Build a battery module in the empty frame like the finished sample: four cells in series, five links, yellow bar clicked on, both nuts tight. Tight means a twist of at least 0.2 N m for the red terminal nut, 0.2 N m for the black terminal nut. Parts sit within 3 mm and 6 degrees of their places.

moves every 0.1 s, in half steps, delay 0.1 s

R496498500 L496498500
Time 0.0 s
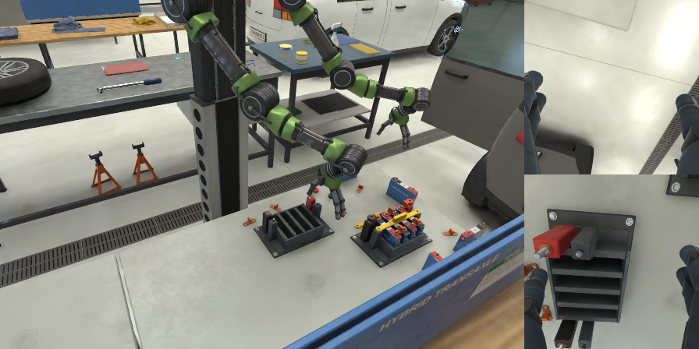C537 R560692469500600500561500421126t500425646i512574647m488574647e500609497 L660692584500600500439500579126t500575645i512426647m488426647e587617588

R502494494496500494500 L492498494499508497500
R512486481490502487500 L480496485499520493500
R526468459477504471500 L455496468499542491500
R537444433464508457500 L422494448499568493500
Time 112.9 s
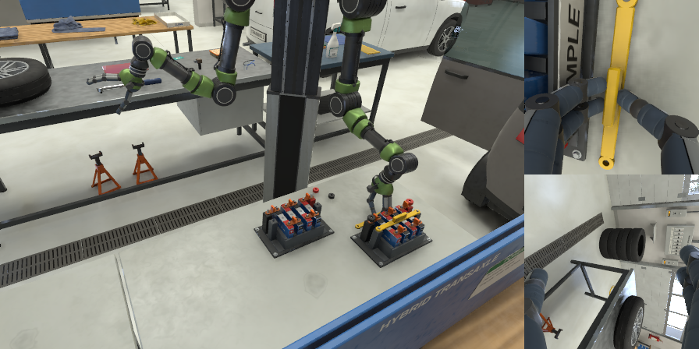C537 R356629545416547473455412485126t500425646i512574647m488574647e463636580 L619719485495594466452527583007t500512645i512488646m488488646e589637560

Li500519491
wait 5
L499498502
hold
hold
hold
L500482500
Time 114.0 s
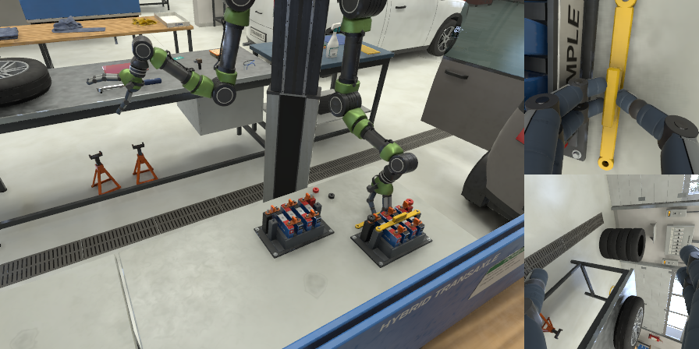C537 R356629545416547473455412485126t500425646i512574647m488574647e463636580 L619719485495594466452527583006t500511644i512488646m488489646e588637560

L501460498497502497500
L505424487489502491500
L507394477476504484500
L508370464468506478500
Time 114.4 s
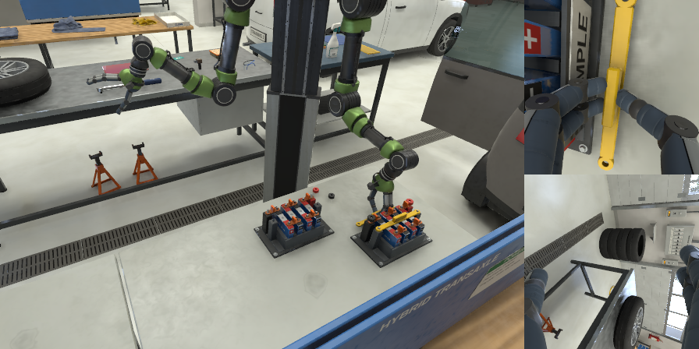C537 R356629545416547473455412485126t500425646i512574647m488574647e463636580 L619712483497593463454531583006t500511644i512488646m488489646e587637564

L502360458461512473500
L485360453464524468500
L461370449470542462500
L430396449481560457500
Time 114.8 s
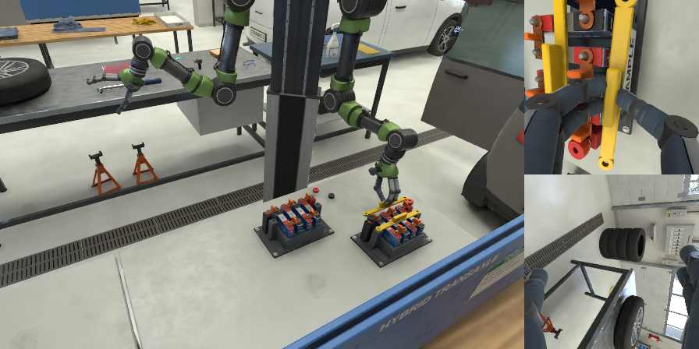C537 R356629545416547473455412485126t500425646i512574647m488574647e463636580 L619691476507584446467553578006t500511644i512488646m488489646e584637571

L407426453493576454500
L391452461502586453500t500477488i500519491
L384468467508590454500
L382476472514592456500
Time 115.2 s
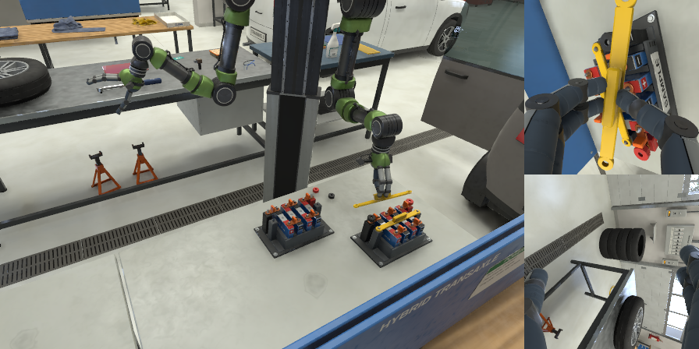C537 R356629545416547473455412485126t500425646i512574647m488574647e463636580 L604679468504581441514558580006t500511644i512488646m488489646e586637571

L382480477518592458500
L384484482520594458500
L385486485519594460500
L390490489521596461500
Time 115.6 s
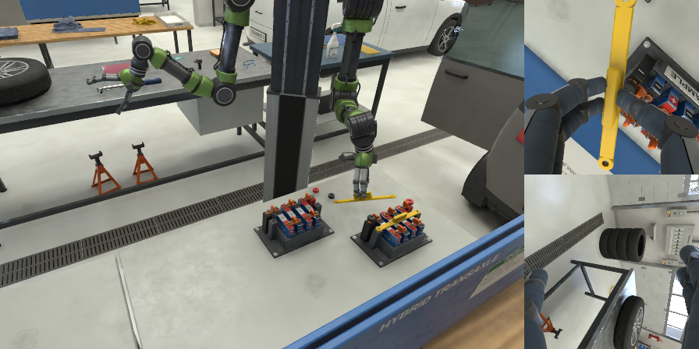C537 R356629545416547473455412485126t500425646i512574647m488574647e463636580 L585676464496586449564541565006t500511644i512488646m488489646e588637564

L393494492524596462500
L400502500530594465500
L407508505536594465500
L417512513542592468500
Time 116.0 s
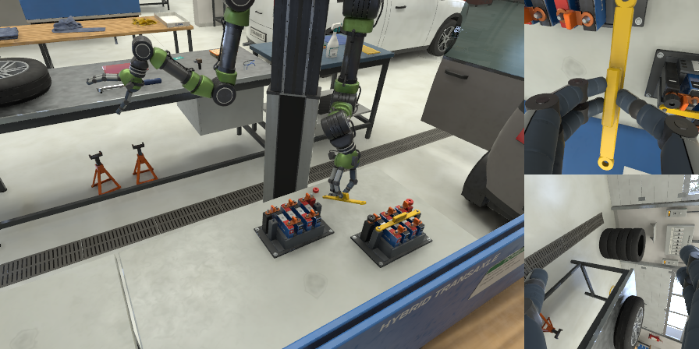C537 R356629545416547473455412485126t500425646i512574647m488574647e463636580 L568676463492593465595518526006t500511644i512488646m488489646e585637556

L426514517546592467500
L434514522552590470500
L439514522555590473500
L435512516554592479500
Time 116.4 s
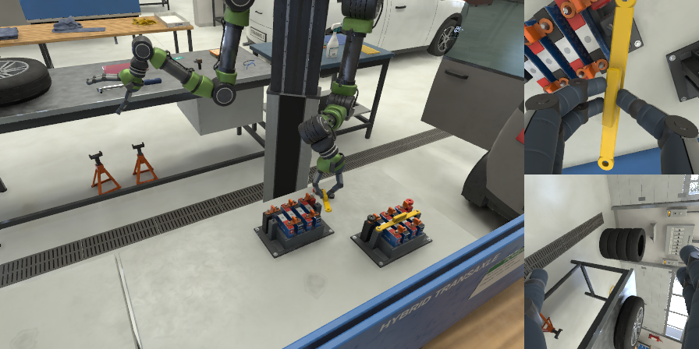C537 R356629545416547473455412485126t500425646i512574647m488574647e463636580 L556678466499600494598500479006t500511644i512488646m488489646e579636547

L430514508548594488500
L421526497539596499500
L420540490532594507500
L431546489524580510500
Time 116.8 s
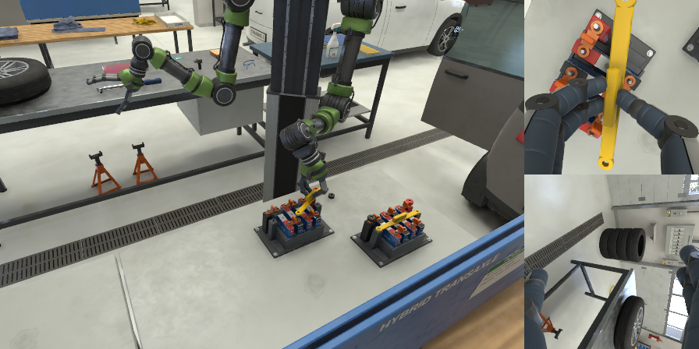C537 R356629545416547473455412485126t500425646i512574647m488574647e463636580 L544681467509598518575505434006t500511644i512488646m488489646e573634540

L448544489518560510500
L470532494510536508500
hold
hold
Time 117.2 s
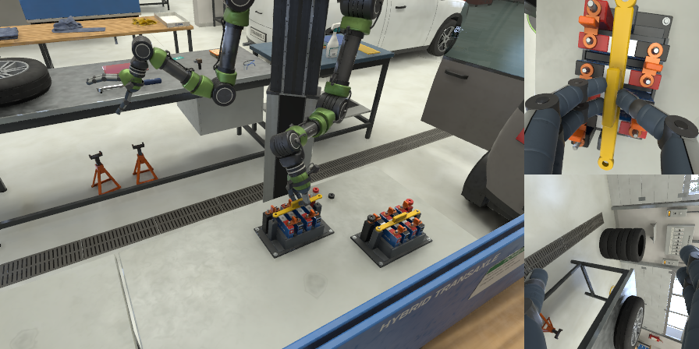C537 R356629545416547473455412485126t500425646i512574647m488574647e463636580 L536688466512596525550516415006t500511644i512488646m488489646e571632538

hold
hold
hold
L506500502505500504500
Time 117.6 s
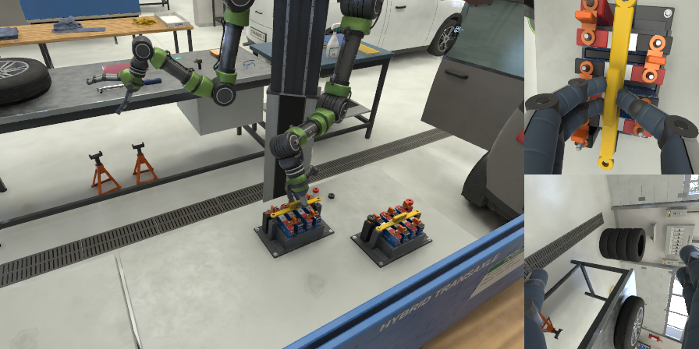C537 R356629545416547473455412485126t500425646i512574647m488574647e463636580 L536689466511596524548516414006t500511644i512488646m488489646e571633538

L507504503510500506500
L508510501510500506500
L506516500t500478489i500520490
L504522502
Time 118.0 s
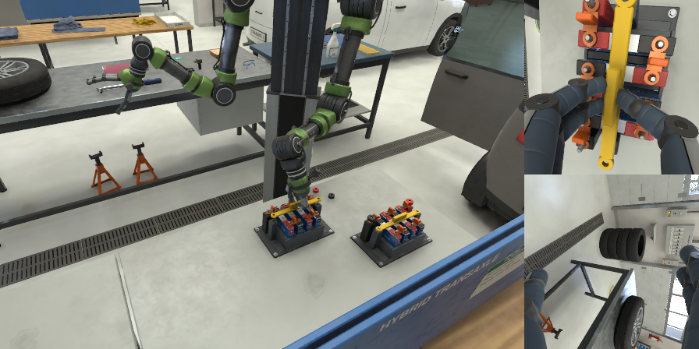C537 R356629545416547473455412485126t500425646i512574647m488574647e463636580 L536690466508595529547522415006t500511644i512488646m488489646e571632537

L503526503
L501528503
L501526503
L502518501
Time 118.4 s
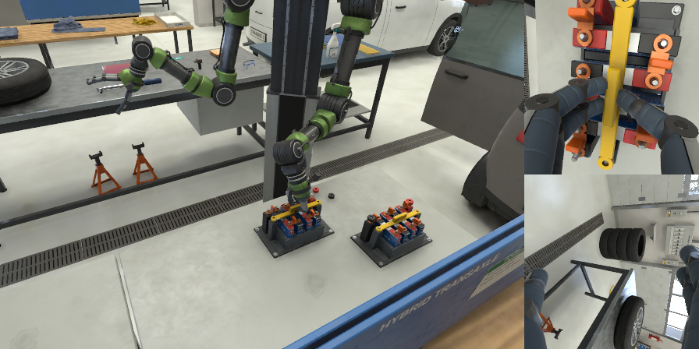C537 R356629545416547473455412485126t500425646i512574647m488574647e463636580 L536694466508595529548522415006t500512644i512488646m488489646e571632537

hold
hold
hold
hold
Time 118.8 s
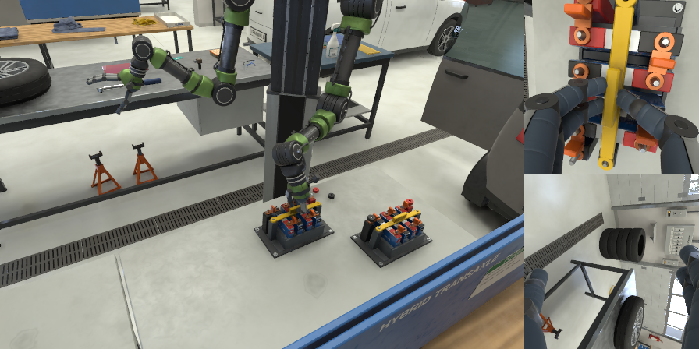C537 R356629546416547473455412485126t500425646i512574647m488574647e463636580 L536695466508595529547522415006t500511644i512488646m488489646e571632537

L504510502t500470482i500526486m500526486
L504516502t500468480i500527485m500528485
L504522502i500528484
L503528503
L503532503t500468478i500526486
L503536503
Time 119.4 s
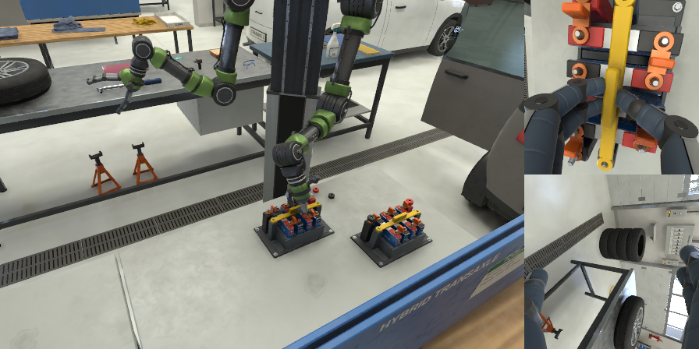C537 R356629546416547473455412485126t500425646i512574647m488574647e463635580 L536696466508595529547522415005t500510643i512488645m488488646e571632536

hold
hold
Lt500471481i500528487
L502530505
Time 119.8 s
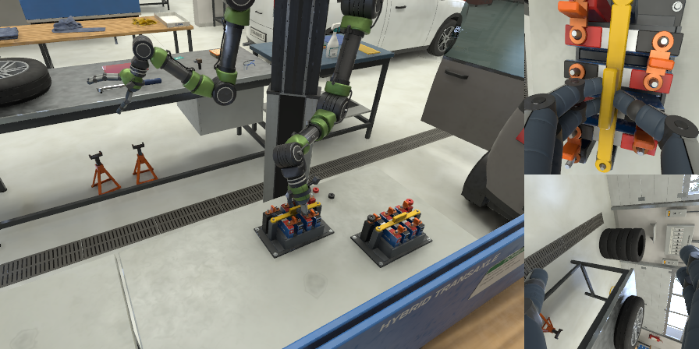C537 R356629546416547473455412485126t500425646i512574647m488574647e463636580 L536696465508595529547522415005t500508641i512486645m488487646e570632536

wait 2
L500520504
L500512504
L500502504
L500496504
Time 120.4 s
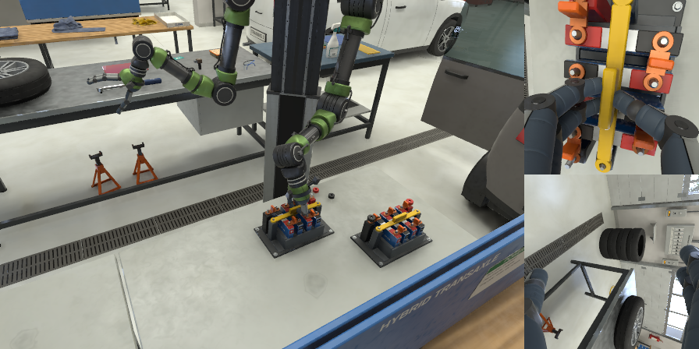C537 R356629546416547473455412485126t500425646i512574647m488574647e463636580 L536696465508595529547522415005t500508642i512486645m488487646e571632536

L500494504
L500496504500500500500
hold
hold
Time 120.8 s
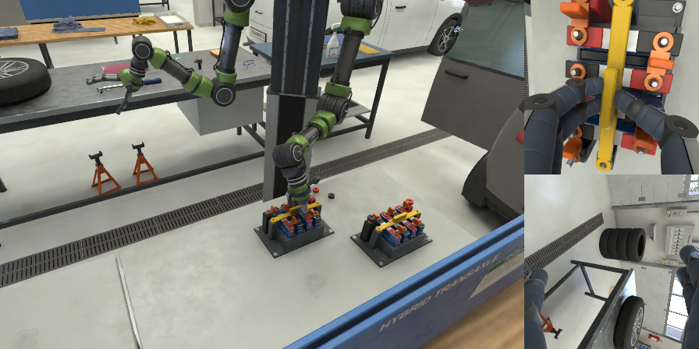C537 R356629545416547473455412485126t500425646i512574647m488574647e463636580 L536696465508595530548522415005t500509642i512486645m488487646e571632537

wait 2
Lt500476486i500521490m500522489
L500496504t500491496i500508497m500508497
L500494504t500501500i500499500m500499500
L501492503t500502500i500498500m500498500
L501484503t500501500i500497500m500497500
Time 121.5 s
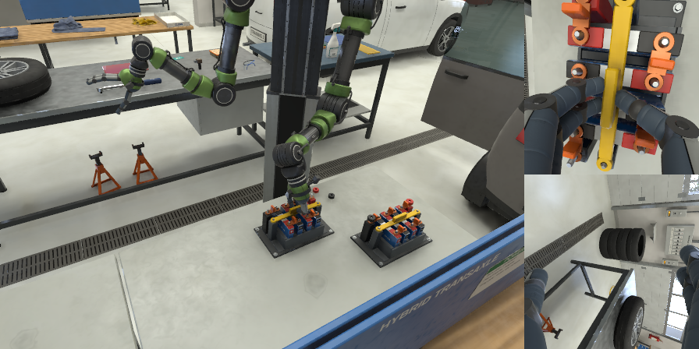C537 R356629545416547473455412485126t500425646i512574647m488574647e463636580 L536695466508595529548522415009t500512643i512485646m488486647e571632537

L503476503t500498499i500500499m500500499
L506468511500498500500t500504500i500495500m500494500
L513462525498496499500t500513501i500491501m500489500
L526452552494494500500t500516501i500491501
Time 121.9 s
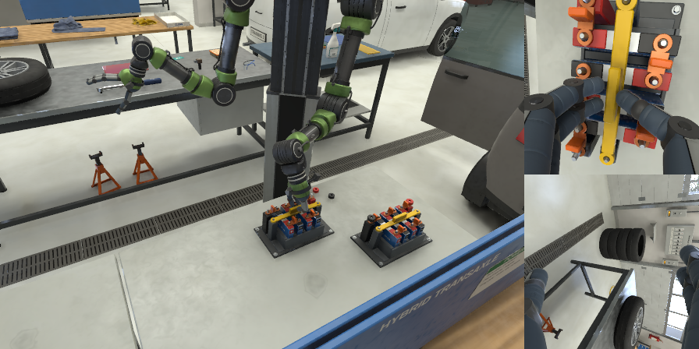C537 R356629545416547473455412485126t500425646i512574647m488574647e463636580 L536692466508595529548522415015t500515643i512482646m488483646e572633538

L542446580487490501500t500510502
L557458608484486502500i500497500
L564480626482484501500i500498500
L568510634482484501500
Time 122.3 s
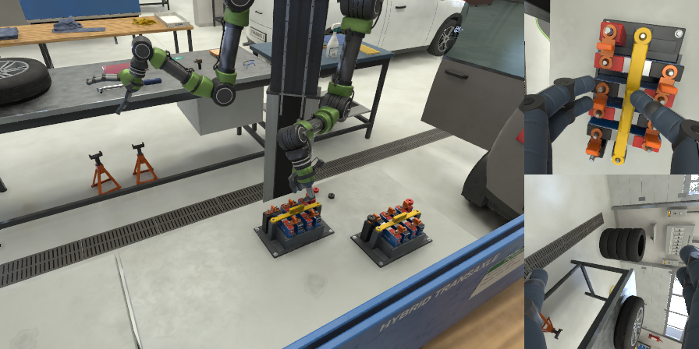C537 R356629545416547473455412485126t500425646i512574647m488574647e463636580 L542685478506597523553517417036t500527645i512475646m488474646e581637554

L566536632482484501500
L562558626482484501500
L561574619484484502500
L559586613484486502500
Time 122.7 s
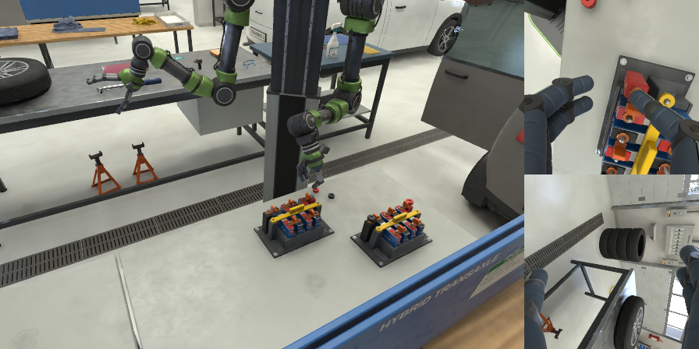C537 R356629546416547473455412485126t500425646i512574647m488574647e463636580 L552690499504599513560508420036t500527646i512474646m488474646e597636573

L556592610483486504500
L554594605485486505500
L550592599485488505500
L543578579490490504500
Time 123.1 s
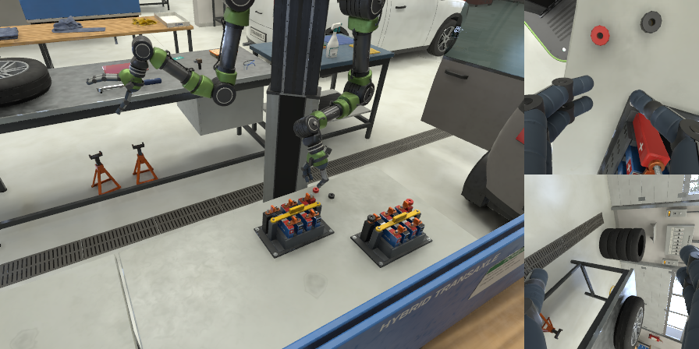C537 R356629545416547473455412485126t500425646i512574647m488574647e463636580 L560705516502600505566503425036t500527646i512474646m488474646e612631584

L533558557492492503500
L518534534
L510518517
hold
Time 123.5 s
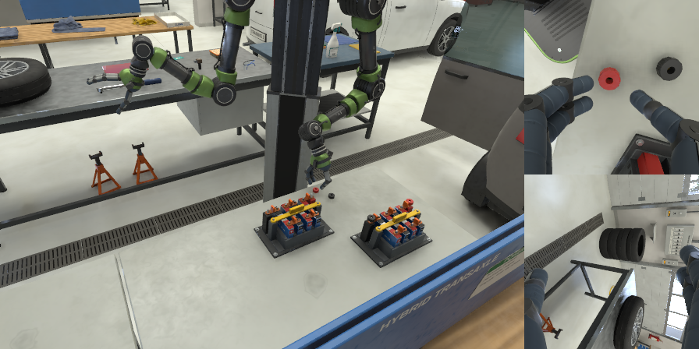C537 R356629545416547473455412485126t500425646i512574647m488574647e463636580 L565714525500600500569500427036t500527646i512474646m488474646e619629584

L501502503
hold
hold
L500512500500496500500
L501524498498492499500
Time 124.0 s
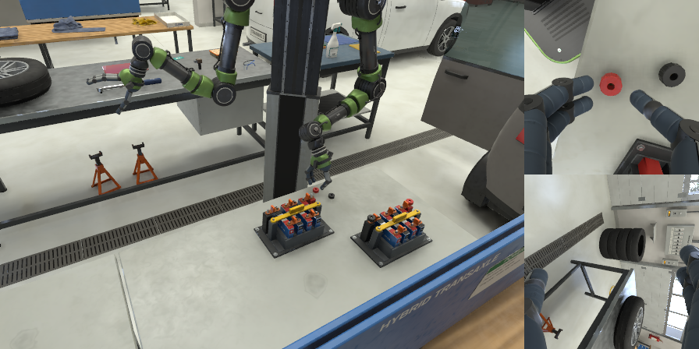C537 R356629545416547473455412485126t500425646i512574647m488574647e463636580 L565714525500600500569500428036t500527646i512474646m488474646e619629584

L501536498498492499500
L501538498
L500528500
L502516501
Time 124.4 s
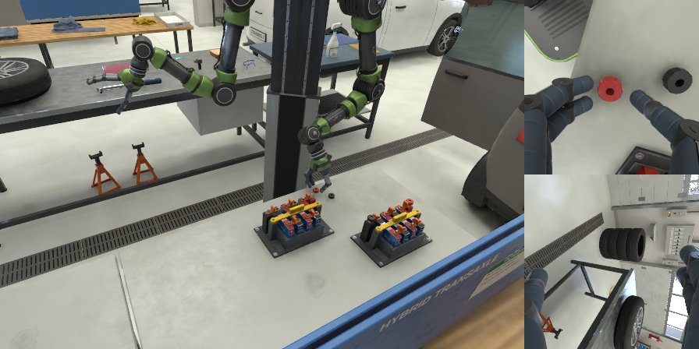C537 R356629545416547473455412485126t500425646i512574647m488574647e463636580 L565720525500600500571500430036t500527646i512474646m488474646e617630583

hold
Lt500496500i500504500m500504500
Lt500495500
Lt500495500i500504500m500504500
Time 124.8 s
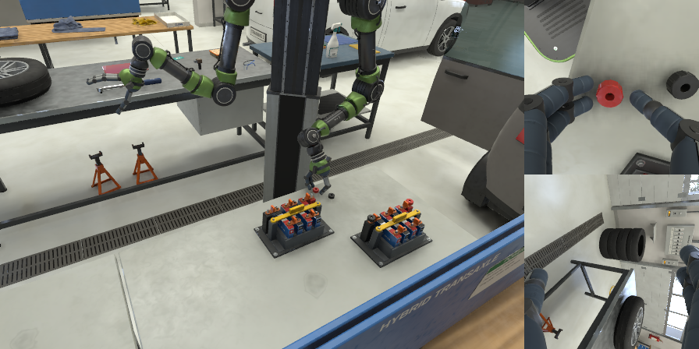C537 R356629545416547473455412485126t500425646i512574647m488574647e463636580 L565721525500600500572500430033t500525646i512476646m488476646e616630583

Lt500495500i500504500m500505500
Lt500495500i500504500
Lt500495500i500504500m500504500
Lt500495500i500504500m500505500
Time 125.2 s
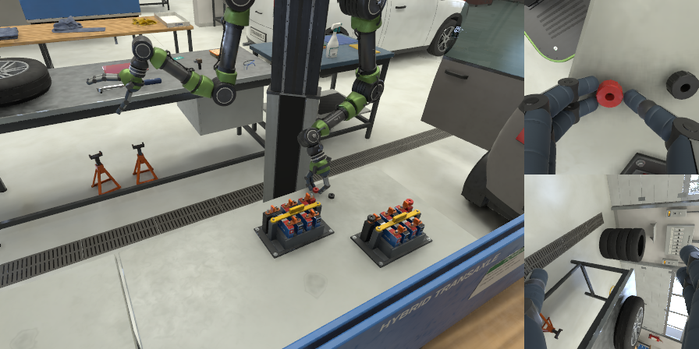C537 R356629545416547473455412485126t500425646i512574647m488574647e463636580 L565721525500600500572500430022t500519646i512480646m488481646e616630583

Lt500499500i500499500
Lt500498499i500501500m500501500
Lt500493497i500505498m500503498
Lt500489496i500508498m500506498
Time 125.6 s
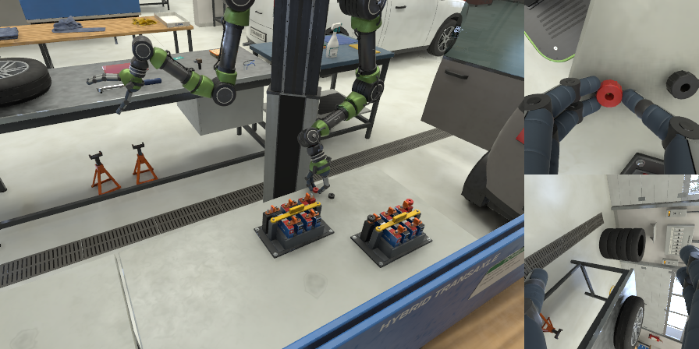C537 R356629545416547473455412485126t500425646i512574647m488574647e463636580 L565721525500600500572500430020t500518646i512480647m488482647e616630583

Lt500492497i500506498m500506498
Lt500492497i500507498m500507498
hold
hold
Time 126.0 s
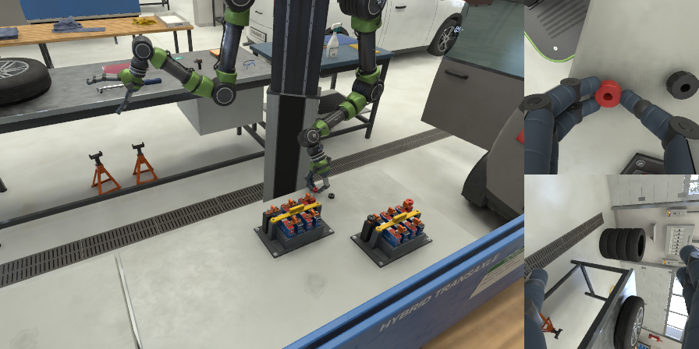C537 R356629545416547473455412485126t500425646i512574647m488574647e463636580 L565721525500600500572500430017t500516645i512481646m488482646e616630583

L499486493500502500500
L495470481502506501500
L487442458502512501500
L480418438503520499500
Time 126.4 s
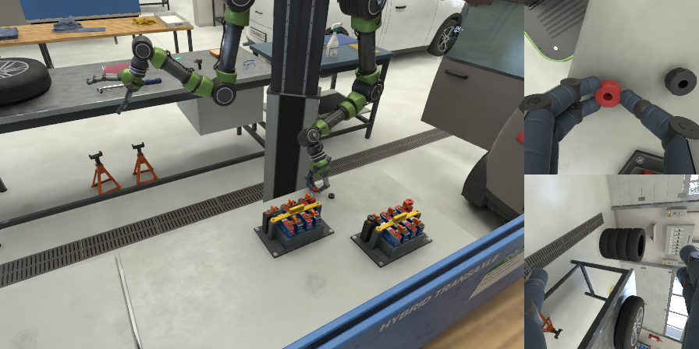C537 R356629545416547473455412485126t500425646i512574647m488574647e463636580 L564719523500600500570500429017t500516645i512481646m488482646e615630584

L474402418503526499500
L471396408503532499500
L471394399502534501500
L468398396502534501500
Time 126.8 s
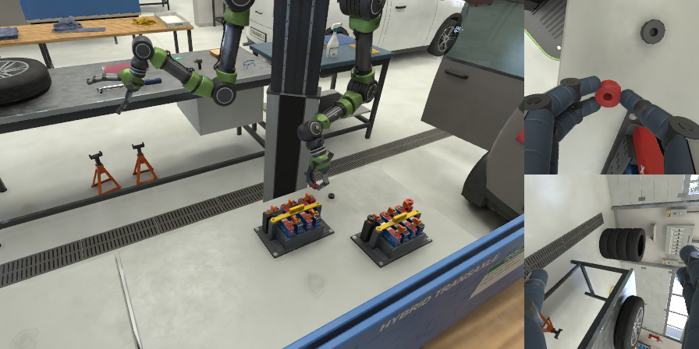C537 R356629545416547473455412485126t500425646i512574647m488574647e463636580 L560704510500600502560501420017t500516645i512481646m488482646e608633584

L466412388502536501500
L466430388502538501500
L472458402502532501500
L479480426500524500500
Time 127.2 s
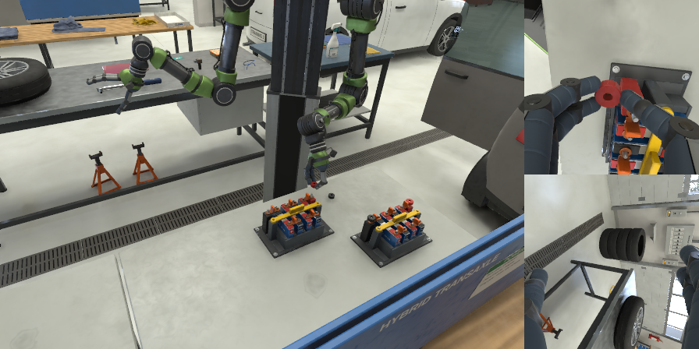C537 R356629545416547473455412485126t500425646i512574647m488574647e463636580 L554690493500600504543503410017t500516645i512481646m488482646e597636575

L488494456500516500500
hold
hold
hold
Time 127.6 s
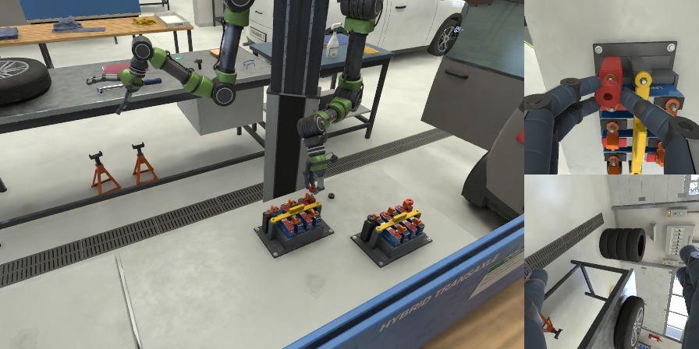C537 R356629545416547473455412485126t500425646i512574647m488574647e463636580 L552689485501600504535504406017t500516645i512481646m488482646e594637571

L504500502
hold
L502502501
L501508503497500501500
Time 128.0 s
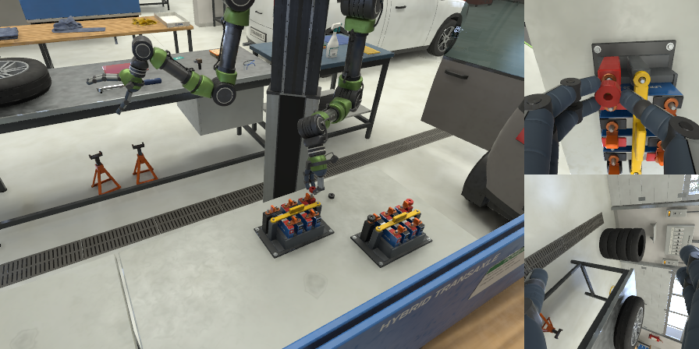C537 R356629545416547473455412485126t500425646i512574647m488574647e463636580 L552689485501600504534504406017t500516645i512481646m488482646e594637571

L502518505494500504500
L504526506
L503528503495502502500
L502520501497512501500
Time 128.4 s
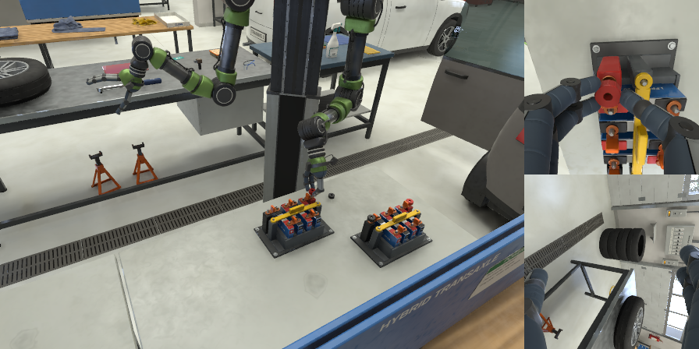C537 R356629545416547473455412485126t500425646i512574647m488574647e463636580 L552693486499600502534502406017t500516645i512481646m488482646e595636573

L500512500498526499500
L502504501500538500500t500494498i500508497m500507497
L502502501500546500500t500492498i500509497m500508497
L502502501500548500500t500491497i500510497m500509497
